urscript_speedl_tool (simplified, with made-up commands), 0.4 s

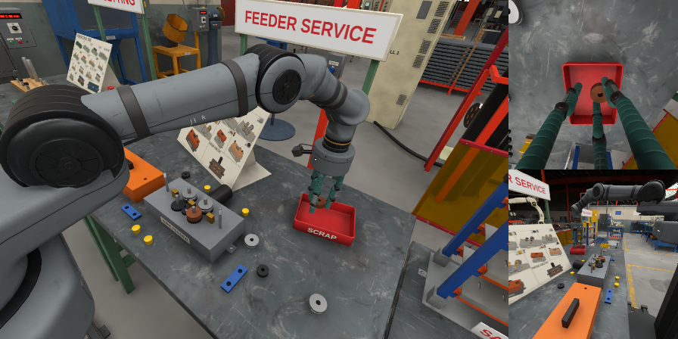R 222 496 517, 0 100 1, -39 0 92, 47. Base. Camera 1385, 4 60 80, 100 -7 0

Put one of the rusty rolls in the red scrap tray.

speedl(in_tool([0.008, 0.005, 0.080, 0.00, 0.00, 0.00]), a=5)
rq_move(183)
set_base([0.000, 0.000, 0.000])
